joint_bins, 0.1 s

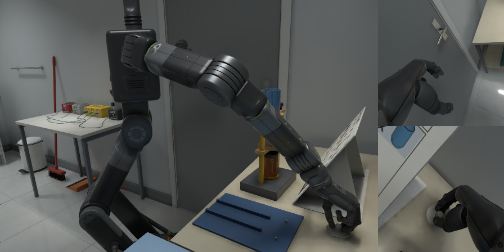R joints 72 53 -123 61 46 -24 88, 520 -516 25, 0 1 -100, 85 -52 0, 12, tips 15 32 125, 24 59 126, 6 60 126, -10 40 66, -21 39 60. L joints -20 63 44 132 66 -89 26, 325 426 344, 0 0 -100, -100 -10 0, 70, tips 15 -4 124, 24 -89 126, 6 -90 126, -10 -40 66, -22 -39 59. Torso joints 380. Base. Camera 41 -1089 503, 12 96 -27, 99 -14 -5

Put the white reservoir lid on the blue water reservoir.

128 128 128 128 128 128 128 0 128 128 128 128 127 128 128 128 128 128 128 128 128 128 128 128 128 128 128 128 128 128 187 128 128 128 128 128 128 128 128 128 128 128 128 128 128 128 128 128 128 128
